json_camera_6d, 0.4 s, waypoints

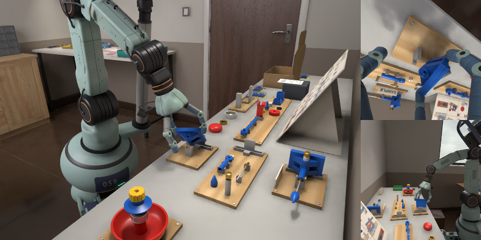R 15 47 786, 39 86 34, 45 -50 74, 100, tips 0 -66 147, 48 25 147, -48 26 147. Base. Camera 1202, -2 -92 -39
{"arm": {"position": [0.015, 0.047, 0.786], "rotation": [-0.802, 0.131, 0.583, 0.455, -0.499, 0.738], "gripper": 0.100, "thumb": [0.000, -0.066, 0.147], "index": [0.048, 0.025, 0.147], "middle": [-0.048, 0.026, 0.147]}, "base": [0.000, 0.000, 0.000]}

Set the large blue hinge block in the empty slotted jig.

{"arm": {"position": [0.022, 0.031, 0.787], "rotation": [-0.824, 0.058, 0.564, 0.535, -0.251, 0.807], "gripper": 0.085, "thumb": [0.000, -0.066, 0.147], "index": [0.038, 0.023, 0.146], "middle": [-0.039, 0.024, 0.147]}, "base": [0.000, 0.000, 0.000]}
